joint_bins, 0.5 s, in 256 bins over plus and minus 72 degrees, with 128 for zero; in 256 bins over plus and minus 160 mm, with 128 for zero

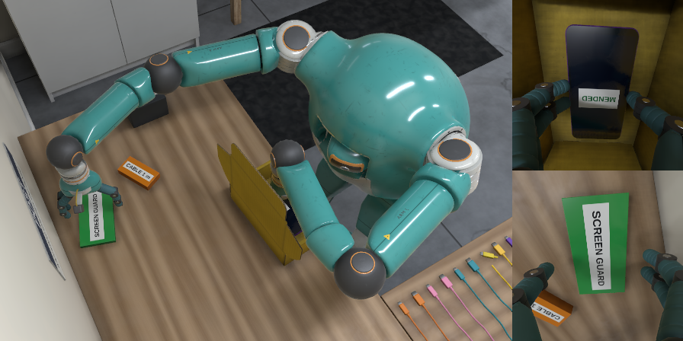R joints 102 55 -59 50 -98 96 -131, 664 -326 57, -1 0 -100, 85 -52 0, 106, tips 0 -62 145, 12 61 147, -12 61 146. L joints 114 35 -79 124 -92 86 107, 317 -22 31, 1 0 -100, 99 -12 1, 67, tips 0 44 145, 12 -40 146, -12 -40 146. Torso joints 382. Base. Camera 809 391 1199, -38 -39 -84, -74 67 2

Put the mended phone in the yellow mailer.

128 128 128 128 128 128 128 216 128 128 128 128 128 128 128 128 128 126 128 126 128 125 127 128 107 128 141 130 128 117 130 128 117 130 128 128 128 128
